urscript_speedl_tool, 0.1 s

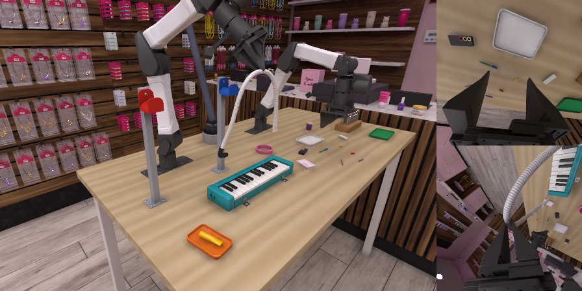R 110 67 686, 68 68 -26, -43 66 62, 10. L 467 327 1033, 1 100 1, 69 -2 72, 75. Camera 1252, 0 39 92, 100 0 0

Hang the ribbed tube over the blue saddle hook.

speedl(in_tool([-0.062, 0.121, -0.075, 0.04, 0.02, -0.01]), a=5) # right
rq_move(254) # right
speedl(in_tool([0.000, 0.000, 0.000, 0.00, 0.00, 0.00]), a=5) # left
rq_move(0) # left
